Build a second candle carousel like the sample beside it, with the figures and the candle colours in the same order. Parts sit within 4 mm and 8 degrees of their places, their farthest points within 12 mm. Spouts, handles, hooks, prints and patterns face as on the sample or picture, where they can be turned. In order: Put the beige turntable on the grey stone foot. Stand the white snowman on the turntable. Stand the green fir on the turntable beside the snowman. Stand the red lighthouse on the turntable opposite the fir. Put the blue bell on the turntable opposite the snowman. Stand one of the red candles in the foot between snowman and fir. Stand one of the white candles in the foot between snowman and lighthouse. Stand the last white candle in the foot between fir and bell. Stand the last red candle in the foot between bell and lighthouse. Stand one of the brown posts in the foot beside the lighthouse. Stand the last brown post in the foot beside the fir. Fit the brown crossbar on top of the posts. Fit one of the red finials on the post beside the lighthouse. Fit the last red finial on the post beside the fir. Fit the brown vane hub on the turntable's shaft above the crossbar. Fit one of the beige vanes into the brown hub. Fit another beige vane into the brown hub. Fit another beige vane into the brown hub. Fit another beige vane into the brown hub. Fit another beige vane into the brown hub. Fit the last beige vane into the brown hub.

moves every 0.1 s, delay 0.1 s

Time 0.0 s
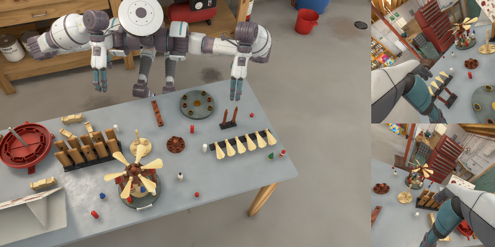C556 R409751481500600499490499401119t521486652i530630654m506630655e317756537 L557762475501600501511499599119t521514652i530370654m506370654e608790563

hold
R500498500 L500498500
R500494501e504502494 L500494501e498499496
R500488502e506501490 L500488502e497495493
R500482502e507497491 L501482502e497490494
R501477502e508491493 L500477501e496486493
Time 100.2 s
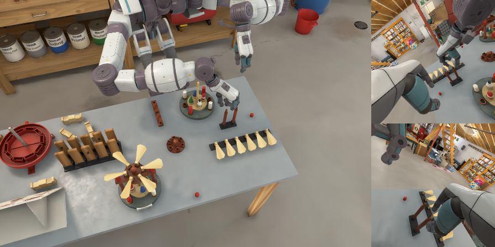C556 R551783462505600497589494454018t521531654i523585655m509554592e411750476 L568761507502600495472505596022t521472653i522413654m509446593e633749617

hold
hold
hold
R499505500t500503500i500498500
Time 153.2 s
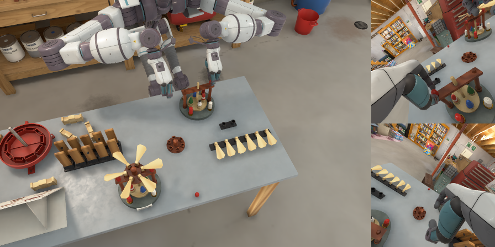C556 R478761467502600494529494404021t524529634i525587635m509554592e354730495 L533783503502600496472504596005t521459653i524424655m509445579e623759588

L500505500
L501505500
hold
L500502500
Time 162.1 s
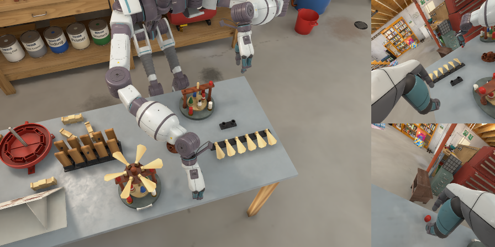C556 R512816367501600495516495401025t522527653i522589655m508554593e424755476 L568762507501600495472505596022t521472653i522413655m509446593e633750617

hold
hold
hold
hold
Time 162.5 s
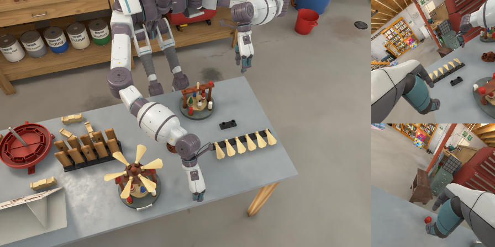C556 R513817366501600494516494401025t522527653i522589655m509554593e425756476 L568762507501600495472505596022t521472653i522413655m509446593e633750617

R500503500t500501500i500498500
R499507500t500504500i500495500
R499511500
R499513499t499504500i500495500
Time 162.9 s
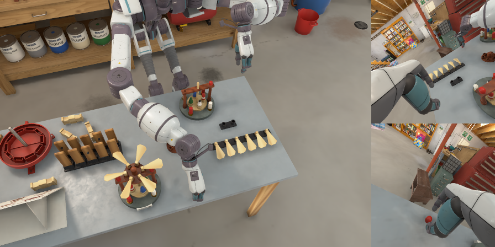C556 R513819366501600494516494401021t522529653i522587655m509554593e425757476 L568762507501600495472505596022t521472653i522413655m509446593e633750617

R500513500t500503500i501495500
R500510500t500503500i501495500
R501506500t500503500i501495500
R500503500t500503500i500495500
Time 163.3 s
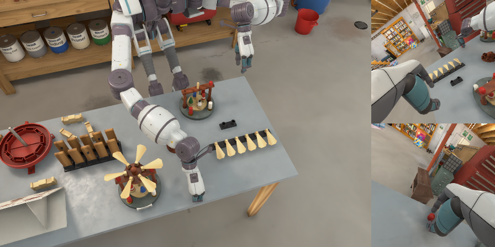C556 R512823366501600494516494401015t522532653i523581655m509554593e425759476 L568762507501600495472505596022t521472653i522413655m509446593e633750617

Rt500504500i500495500
Ri500495500
Rt500504500i501495500
Rt500504500i501495500
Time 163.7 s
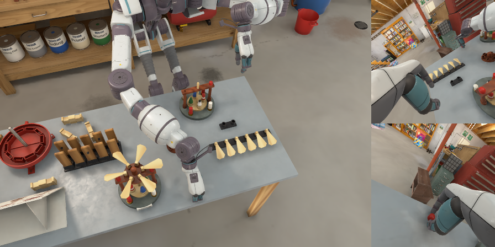C556 R512823366501600494516494401009t522535653i524575655m509554593e425760477 L568762508501600495472505596022t521472653i522413655m509446593e633750617

Rt500505500i501495500
R500500500t500503499i500497499m500500499
R500492504t500506498i500494498m500500497
R499481511t501509497i501491496m500499496e486487497
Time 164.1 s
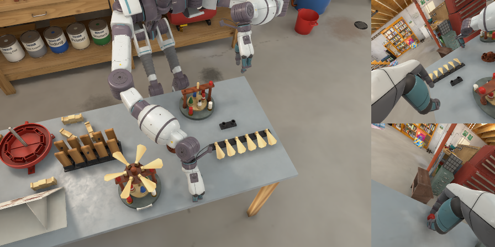C556 R512823367501600495516494401007t521536653i524573655m509554593e425760477 L568762508501600495472505596022t521472653i522413655m509446593e633750617

R497473524500501500500i501492497m500500496e474482497
R495472538t501510498i501491497m500500496e464482498
R495472549501501500500m500500496e460484500
R494471555501501500500m500500496e459484502
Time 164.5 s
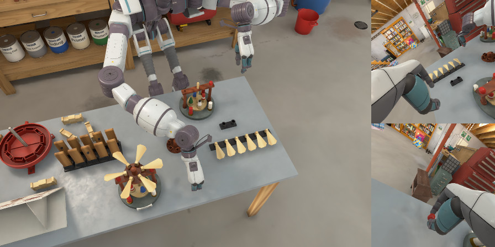C556 R511813378501600494515494401005t521538653i524572655m509554587e415754476 L568762507500600495472505596022t521472653i522413655m509446593e633751617

R494472557501502501500m500500496e465484503
R494473558e468485504
R495474559m500500496e473486504
R494475559502501500500e476487504
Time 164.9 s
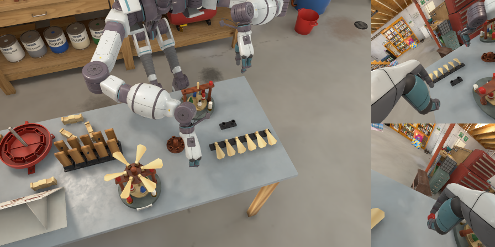C556 R509802401501600493513493401005t521538653i524572655m509554583e400748477 L568762507500600495472505596022t521472653i522413655m509446593e633750617

R494476559502502500500e478487505
R494477559m500501498e484488504
R495478560501502501500e485488504
R494481561e490490503
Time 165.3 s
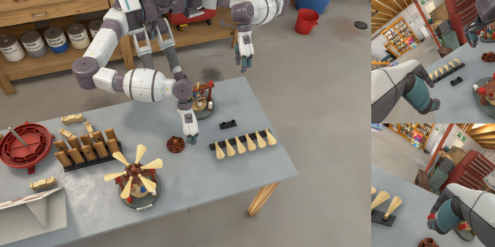C556 R507793425502600494511493401005t521538653i524572655m509555580e390743479 L568762507501600495472505596022t521472653i522413655m509446593e633750617

R494481561502502501500e491488503
R494483562e494487503
R494483562502501501500e496487502
R494484562501501501500e502488501
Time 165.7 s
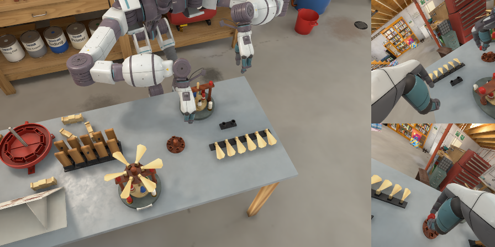C556 R504785449502600494509494401006t521538653i524572655m509555579e385738481 L568762507501600495472505596022t521472653i522413655m509446593e633750617

R494488562501502501500e504493499
R495484559501502501500e508489499 Le500498500
R495488554e509491498
R496487548501501501500e510480500
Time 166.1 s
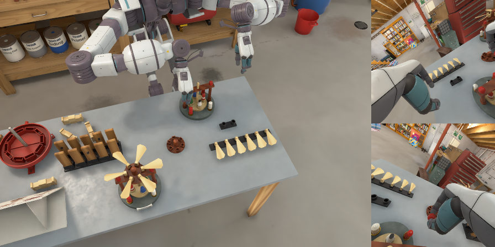C556 R502780474501600494506494400006t521538653i524572655m509555579e386735481 L568762507501600495472505596022t521472653i522413655m509446593e633751617

R496495540e510473502
R498498531501501501500e509470503
R499501521e507476503
R499503513e504485502
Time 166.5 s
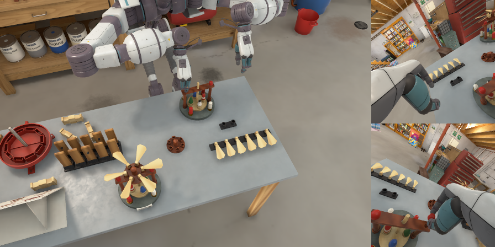C556 R501778489501600494505494400006t521538653i524572655m509555579e389725481 L568762508501600495472505596022t521472653i522413655m509446593e633750617

R500502506e503493501
R500501502
hold
hold
hold
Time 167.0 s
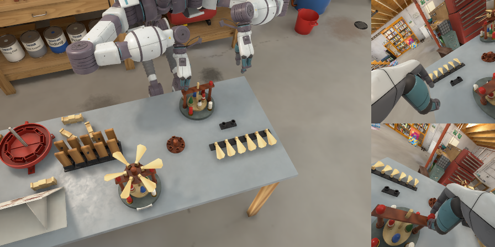C556 R500778491501600495505495400006t521538653i524572655m509555579e390721482 L568762507501600495472505596022t521472653i522413655m509446593e633750617

R499502500
R498505500
R498506500t502509498m500501499
R499506500
R500505500
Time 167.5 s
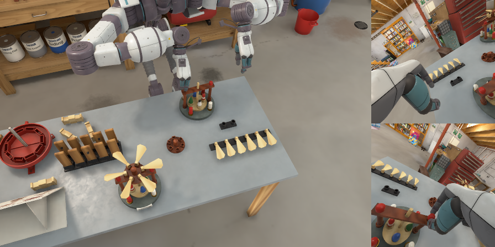C556 R500780491501600495505495400006t521538653i524572655m509555579e390722482 L568762507501600495472505596022t521472653i522413655m509446593e633750617

R500505500
R500505500
R500506500
R500505500501500500500
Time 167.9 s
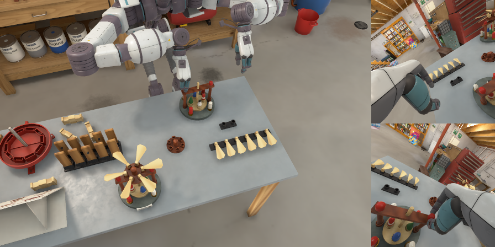C556 R500782491501600495505495400006t522538653i524572655m509556578e390724482 L568762507501600495472505596022t521472653i522413655m509446593e633750617

R499505500
R499502500
R500500500
hold
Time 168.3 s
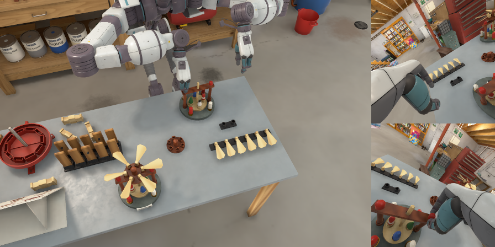C556 R500784491501600496505496400006t522538653i524572655m509556578e389725481 L568762507501600495472505596022t521472653i522413655m509446593e633750617

R500499500
hold
hold
hold
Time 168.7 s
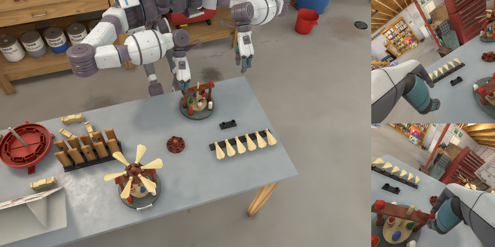C556 R500783491501600496505496400006t522538653i524572655m509556578e389725481 L568762507501600495472505596022t521472653i522413655m509446593e633750617

Rt501504499i501496499
R500498500t500499500i500499500
Ri500501500
Rt500499500
Ri500501500
R500499500t500499500i500501500
R500493501t500497500i499503500
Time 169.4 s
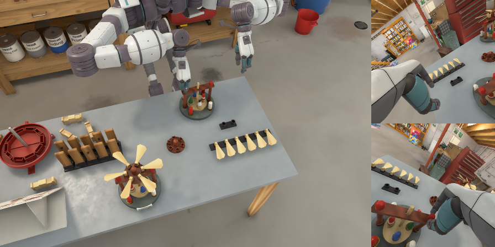C556 R500783491501600496505496400009t522536653i524574655m509556578e389725481 L568762507501600495472505596022t521472653i522413655m509446593e633750617

R500488502t500496500e500491502
R500490502t500498500e501492502
Rt500501500i500504500m500499505e500496501
hold
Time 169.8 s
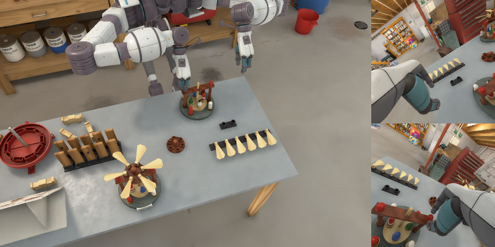C556 R500780492501600496505496400013t522533653i523577655m509556578e389722482 L568762507501600495472505596022t521472653i522413655m509446593e633750617

Rt500502500m500499509
Rm500500504
Rt499504500i500496500m500499509
Rt499505500i500495500
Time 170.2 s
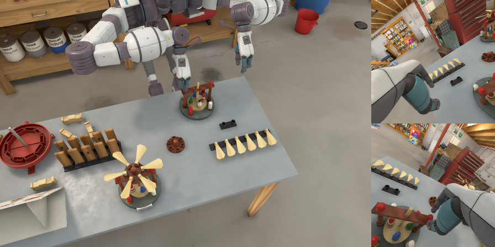C556 R500780492501600496505496400012t522535653i524580655m509555586e389722482 L568762507501600495472505596022t521472653i522413655m509446593e633750617

Rt500505500i500495500
Rt500504500i500494500
Rt500504500i501495500
Rt500504500i501494500
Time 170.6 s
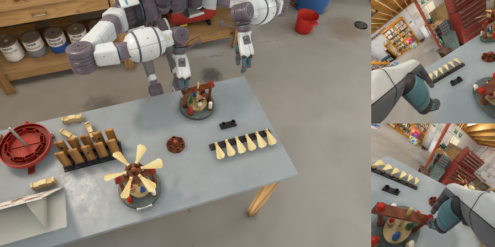C556 R500780492501600496505496400004t521540653i524575655m509554593e389722482 L568762507501600495472505596022t521472653i522413655m509446593e633750617

Rt500504500i500499500
Rt501503499i501495498
Rt501505498i501493497m500500497
Rt500506498i501491498
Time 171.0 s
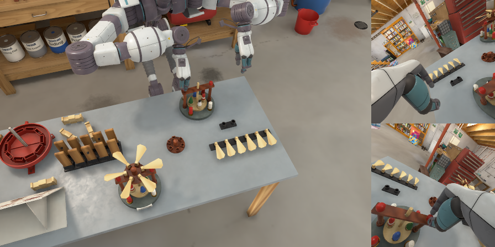C556 R500779492501600496505496400000t521542654i524573656m509554593e389722482 L568762507501600495472505596022t521472653i522413655m509446593e633750617

Rm500500496
Rt500505499i501495499m500500497
hold
Rm500500498
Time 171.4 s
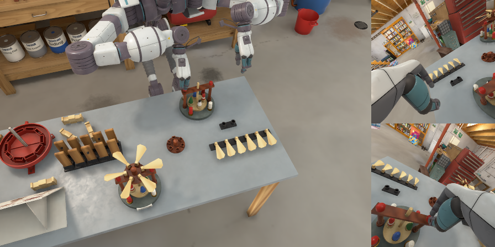C556 R500779492501600496505496400000t521545652i525568655m509554589e389722482 L568762507501600495472505596022t521472653i522413655m509446593e633750617

hold
hold
hold
R500503500
R500505500
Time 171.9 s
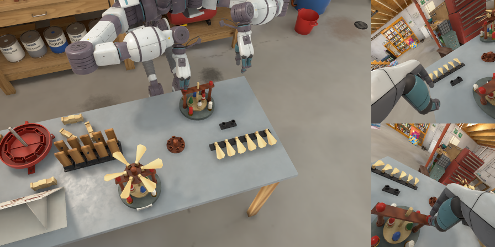C556 R500779492501600496505496400000t521546652i525567654m509554587e389722482 L568762507501600495472505596022t521472653i522413655m509446593e633750617

R500509500
R500513500
R499515500
R499516500t502503500
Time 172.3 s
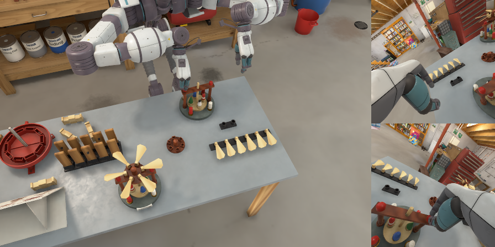C556 R500781492501600495505495400000t521546652i525568654m509554587e389723482 L568762508501600495472505596022t521472653i522413655m509446593e633750617

hold
R501511500
R501506500
R501503500
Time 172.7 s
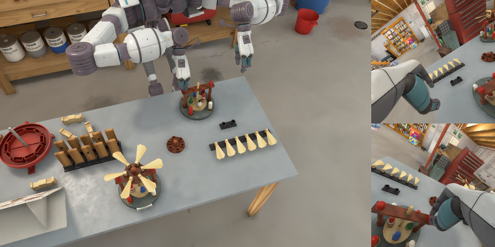C556 R499781492501600495505495400000t520548652i525569655m509554587e389724482 L568762508501600495472505596022t521472653i522413655m509446593e633750617

R500501500
R500500500
Ri501495499
hold
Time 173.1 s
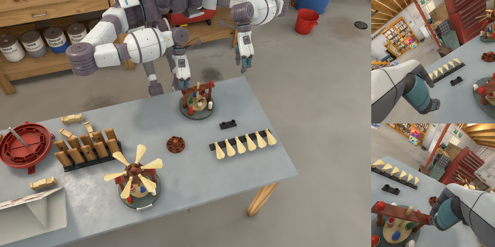C556 R499781492501600496505496400000t520548652i525567654m509554587e389723482 L568762507501600495472505596022t521472653i522413655m509446593e633750617

Rt501502499i500496499
Rt501503499i500496499
Ri500496499
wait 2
R500501500t501500500i500499499
Rt501491501i499510501m500500503
Rt500481501i497521501m500500505
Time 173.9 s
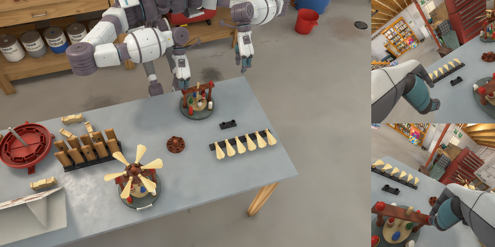C556 R499780492501600496505495400000t521547652i525566654m509554587e389723482 L568762507501600495472505596022t521472653i522413655m509446593e633750617

Rt500478501i497521500m500500506
Ri498517499m500500503
R500498499m499500502
R499491495i499505500e497492503
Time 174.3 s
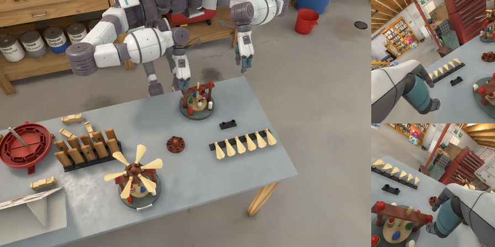C556 R499781492501600496505496400025t521526653i522588654m509554592e389723482 L568762507501600495472505596022t521472653i522413655m509446593e633750617

R498485487500499500500
R495488474499497500500
R491499462499496500500
R489515453500495499500e469516507
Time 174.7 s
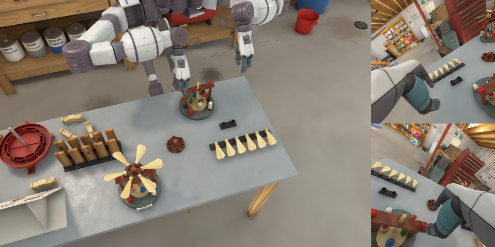C556 R498776485500600495508495400028t521524653i522591654m508554593e385721483 L568762508501600495472505596022t521472653i522413655m509446593e633750617

R489527448500494499500e470520507
R488534446499494499500
R488535446498494499500
R488537447499494499500e478524506 Le500500501
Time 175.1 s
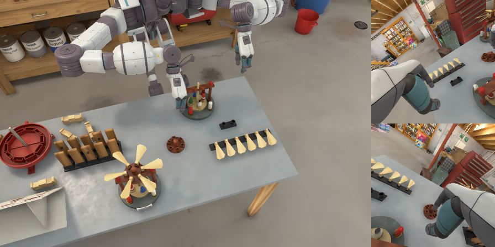C556 R494787464501600495515495401028t521524653i522591654m508554593e374729486 L568762507501600495472505596022t521472653i522413655m509446593e633751617

R489537449499494499500e483521505
R490535453498495499500e486518504 Le500498501
R491534460498495499500e491516503
R493527468
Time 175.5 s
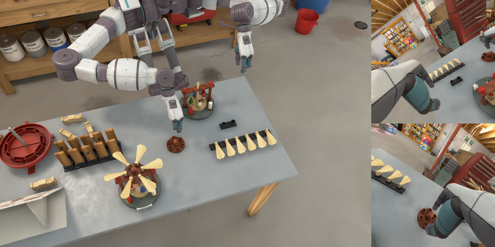C556 R489801444501600494523494403028t521524653i522591654m508554593e367738487 L568762507501600495472505596022t521472653i522413655m509446593e633751617

R494523476499497499500
R497516484
R498510489
R500505495
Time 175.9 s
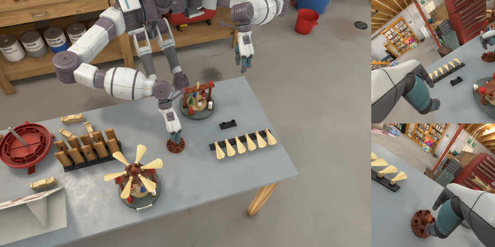C556 R487809435502600494527493404028t521524653i522591654m508554593e365742488 L568762507501600495472505596022t521472653i522413655m509446593e633750617

hold
hold
hold
hold
R500504500t500505500i500497500
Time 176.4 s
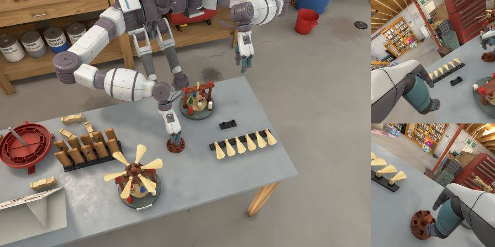C556 R487810434502600493526493404028t521524653i522591654m508554593e366743488 L568762507501600495472505596022t521472653i522413655m509446593e633750617

R501508500t500507500i500496500
R501513500
R501514499t500505500i500496500
R500514500t500504500i500496500
